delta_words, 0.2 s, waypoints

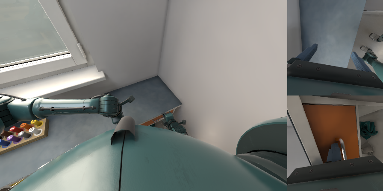R 149 689 362, -22 54 81, 24 84 -49, 0. L -128 497 266, -3 93 36, 34 35 -87, 110. Base. Head -8 52. Camera 1397, 0 79 62, 100 0 0

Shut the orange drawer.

R right 0 tipaway 0 L away 1 open 1 B500500500
